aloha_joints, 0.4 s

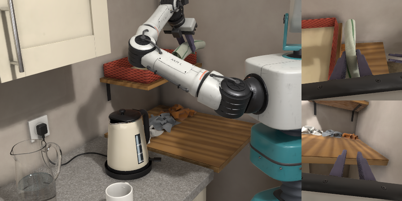R joints -19 40 -36 114 73 25 128, 431 -133 19, 91 40 -1, 40 -91 0, 31. L joints 115 39 -86 80 -70 70 -4, 600 108 394, 44 -51 -74, -75 -66 0, 27. Torso joints 404. Base. Camera -736 741 672, 90 -30 -33, -33 -94 -4
[2.010, 0.676, -1.506, 1.394, -1.226, 1.228, -0.067, 0.21, -0.327, 0.690, -0.623, 1.986, 1.276, 0.432, 2.236, 0.24, 0.404, 0.000, 0.000, 0.000]

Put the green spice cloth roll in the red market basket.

[1.947, 0.574, -1.481, 1.047, -1.192, 1.288, -0.329, 0.20, -0.327, 0.691, -0.623, 1.986, 1.275, 0.433, 2.236, 0.24, 0.404, 0.000, 0.000, 0.000]
